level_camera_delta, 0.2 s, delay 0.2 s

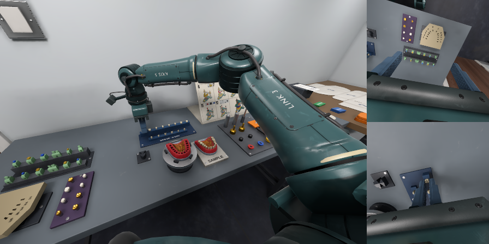R -160 308 390, -1 100 -1, -37 0 93, 9. L -384 89 131, 0 100 0, -92 0 -39, 110. Base. Head -23 35. Camera 346, 0 57 82, 100 0 0

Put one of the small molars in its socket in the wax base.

R501486498500502500498
